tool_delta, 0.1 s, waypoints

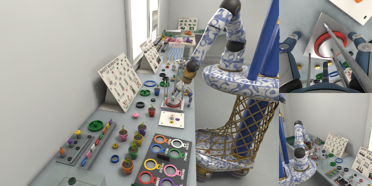R 233 564 914, -24 97 9, -91 -26 31, 132, tips 0 -76 146, 63 36 147, -63 36 147. Base. Camera 602, -1 48 88, 100 2 0

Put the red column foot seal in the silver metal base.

R500511457498500500499t500502501i500500500m500500500 B500500500
